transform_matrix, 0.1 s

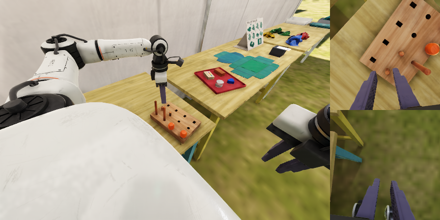R 415 -21 214, 21 -1 -98, -7 -100 0, 23. L 416 446 117, 6 -4 -100, -61 -80 0, 34. Base. Head 52 46. Camera 120 63 527, 43 55 -72, 78 -62 0
right matrix: 0.975 -0.066 0.214 0.415 -0.064 -0.998 -0.013 -0.021 0.214 -0.001 -0.977 0.214; gripper: 0.023
left matrix: 0.794 -0.605 0.058 0.416 -0.603 -0.796 -0.044 0.446 0.073 0.000 -0.997 0.117; gripper: 0.034
base: 0.000 0.000 0.000
head: 0.900 0.801

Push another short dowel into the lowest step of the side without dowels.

right matrix: 0.975 -0.066 0.213 0.414 -0.064 -0.998 -0.013 -0.021 0.214 -0.001 -0.977 0.214
left matrix: 0.838 -0.545 0.013 0.410 -0.545 -0.838 -0.003 0.449 0.012 -0.004 -1.000 0.104
head: 0.897 0.801
